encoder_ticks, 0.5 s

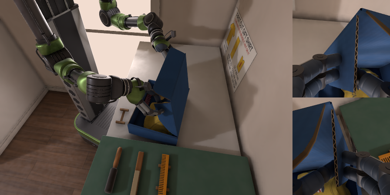R joints 16 5 104 62 -84 58, 630 -223 233, 75 19 -64, 14 -98 -12, 0, tips 0 -8 143, 12 8 145, -12 8 145. L joints -12 -7 114 51 -50 77, 582 48 233, 79 -15 -59, 2 -96 27, 0, tips 0 9 144, 12 -7 144, -12 -8 145. Torso joints 719. Base. Camera 773 -562 730, -33 56 -76, 87 49 -2
2230,2109,3229,2751,1088,2703,0,0,-8,143,12,8,145,-12,8,145,1909,1968,3340,2626,1484,2926,0,0,9,144,12,-7,144,-12,-8,145,719,0,0,2048

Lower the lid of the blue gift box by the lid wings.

2271,2020,3222,2848,1147,2512,0,0,1,139,12,1,142,-12,1,142,1874,1887,3311,2764,1625,2673,0,0,-2,138,12,-1,142,-12,1,142,719,0,0,2048
